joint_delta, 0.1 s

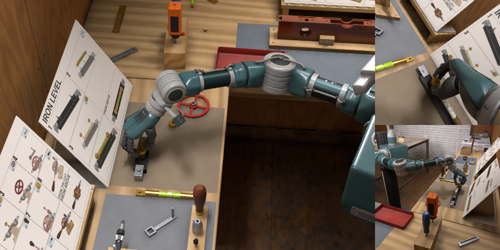R joints 90 6 -79 55 84 -62 -2, 685 133 61, 0 0 -100, 64 77 0, 25, tips 15 27 124, 24 67 126, 6 67 125, -9 40 62, -21 40 56. Torso joints 563. Base. Camera 29 1102 1426, 31 -60 -74, -89 -45 -1

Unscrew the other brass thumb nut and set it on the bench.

R509502461574338475846506t501497500i500504500m500502500r500500500l500500500 T506 B500500500
